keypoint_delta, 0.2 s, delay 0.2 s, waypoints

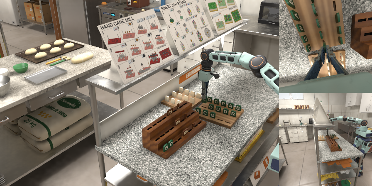R 388 932 1662, -1 100 0, -58 0 -81, 8. Base. Camera 1046, -2 48 88, 100 4 0

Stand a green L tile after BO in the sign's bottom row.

R453468424491501496511500503 B500500500
